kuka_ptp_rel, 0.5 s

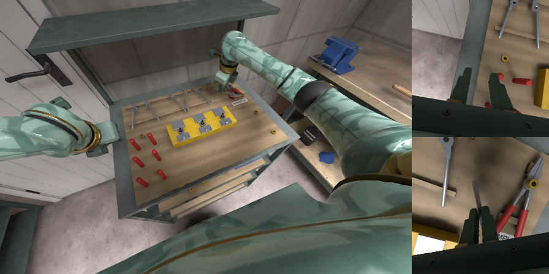R joints 72 36 -53 77 92 -111 28, 631 -288 76, 24 -1 -97, 59 -79 16, 7. L joints 107 45 -106 131 85 -95 124, 474 168 120, 50 3 -87, 5 -100 0, 30. Torso joints 280. Base. Camera 156 -26 482, 52 -20 -83, -36 -93 0

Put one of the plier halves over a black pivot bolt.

R: PTP_REL {A1 1.41, A2 0.97, A3 -1.32, A4 3.00, A5 10.08, A6 -8.55, A7 -11.58}
R: GRIP(0.2)
